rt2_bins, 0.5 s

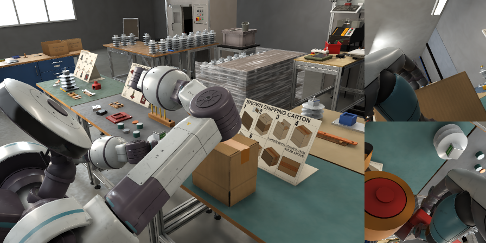R 802 271 388, 100 -1 0, 1 51 -86, 15, tips 28 41 153, 33 79 155, 8 75 152. L 700 45 214, 68 -51 -52, -51 19 -84, 70, tips 21 -13 153, 30 -103 154, 6 -105 155. Base. Camera 26 -706 796, 57 72 -41, 77 -64 -5

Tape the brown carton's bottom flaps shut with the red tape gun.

0 125 165 52 79 129 128 255 124 127 128 128 126 128 128 129 128 128 128 128 128 128 128 136 128 128 128 128 127 128 128 129 128 128 128 128
